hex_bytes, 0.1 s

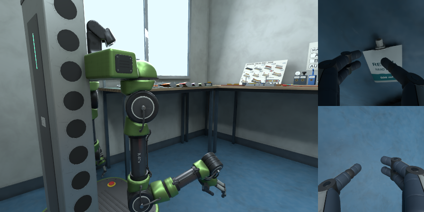R 298 577 756, 53 82 21, 79 -38 -48, 38, tips 0 -28 145, 12 27 147, -12 27 147. L -514 765 1236, -13 98 -15, 97 10 -20, 38, tips 0 28 145, 12 -27 147, -12 -27 146. Base. Camera 864, 0 15 99, 100 1 0

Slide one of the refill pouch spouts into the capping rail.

800800800800800800B1F80080080080080080080080080085383387F7DD7B3801B27800800800800800800800800800800800800
